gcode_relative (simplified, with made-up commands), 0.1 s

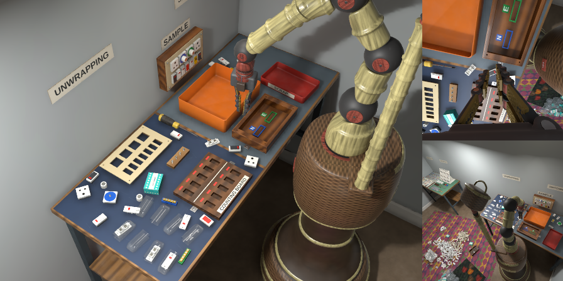R 439 -66 199, -1 -1 -100, -100 9 0, 16. Base. Camera 248 1228 1474, 16 -64 -75, -97 -24 0

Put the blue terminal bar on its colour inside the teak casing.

G91 G1 X12.8 Y25.4 Z-5.0 A-0.1 B0.0 C5.7 S15.6
